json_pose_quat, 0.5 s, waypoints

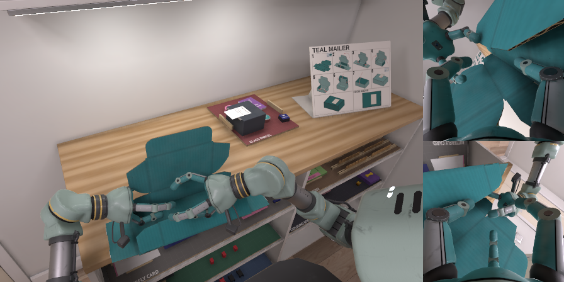R 483 9 93, 42 79 -45, 15 43 89, 82, tips 0 -46 147, 44 25 146, -44 25 146. L 546 35 58, -7 -94 -33, -5 34 -94, 84, tips 0 49 146, 44 -25 146, -44 -25 146. Base. Camera 67 169 650, 68 -40 -62, -49 -87 3
{"right": {"position": [0.483, 0.009, 0.093], "rotation": [0.143, 0.177, 0.834, 0.503], "gripper": 0.082, "thumb": [0.000, -0.046, 0.147], "index": [0.044, 0.025, 0.146], "middle": [-0.044, 0.025, 0.146]}, "left": {"position": [0.546, 0.035, 0.058], "rotation": [0.043, 0.001, -0.817, 0.576], "gripper": 0.084, "thumb": [0.000, 0.049, 0.146], "index": [0.044, -0.025, 0.146], "middle": [-0.044, -0.025, 0.146]}, "base": [0.000, 0.000, 0.000]}

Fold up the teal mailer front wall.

{"right": {"position": [0.507, 0.017, 0.065], "rotation": [0.110, 0.173, 0.889, 0.410], "gripper": 0.086, "thumb": [0.000, -0.052, 0.147]}, "left": {"position": [0.547, 0.036, 0.052], "rotation": [0.042, 0.002, -0.818, 0.574], "gripper": 0.095, "thumb": [0.000, 0.066, 0.146], "index": [0.044, -0.025, 0.147], "middle": [-0.042, -0.025, 0.146]}}
